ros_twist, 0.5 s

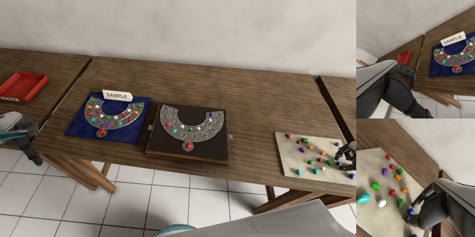R 235 -621 21, 1 0 -100, 94 -34 1, 10, tips 15 29 125, 15 65 126, 7 44 74. L 412 302 199, 2 1 -100, -94 -34 -2, 96, tips 15 12 123, 21 -106 124, 4 -106 125. Base. Head -12 53. Camera 121 -15 594, 59 -13 -80, -21 -98 0

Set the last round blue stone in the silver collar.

right_twist: {linear: {x: 0.000, y: 0.000, z: 0.000}, angular: {x: 0.00, y: 0.00, z: 0.00}}
right_gripper: {position: 0.000}
right_thumb: {thumb_x: 0.000, thumb_y: 0.015, thumb_z: 0.000}
right_index: {index_x: 0.003, index_y: -0.020, index_z: 0.001}
right_middle: {middle_x: 0.000, middle_y: 0.000, middle_z: 0.000}
left_twist: {linear: {x: 0.000, y: 0.000, z: 0.000}, angular: {x: 0.00, y: 0.00, z: 0.00}}
left_gripper: {position: 0.096}
left_thumb: {thumb_x: 0.000, thumb_y: 0.000, thumb_z: 0.000}
left_index: {index_x: 0.000, index_y: 0.000, index_z: 0.000}
left_middle: {middle_x: 0.000, middle_y: 0.000, middle_z: 0.000}
cmd_vel: {linear: {x: 0.000, y: 0.000}, angular: {z: 0.000}}
head: {pan: 0.00, tilt: 0.00}
